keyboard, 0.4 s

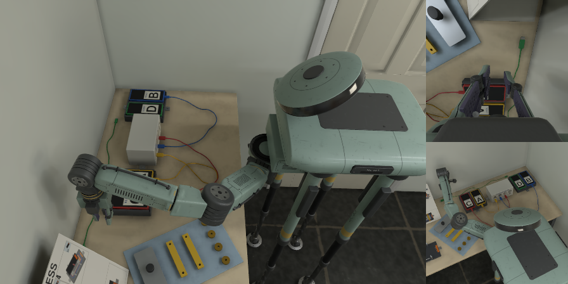R -297 991 527, -1 100 0, -100 -1 -1, 28. Base. Camera 1983, 4 76 65, 100 -5 0

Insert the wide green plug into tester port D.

> a63 f39 s33 j2
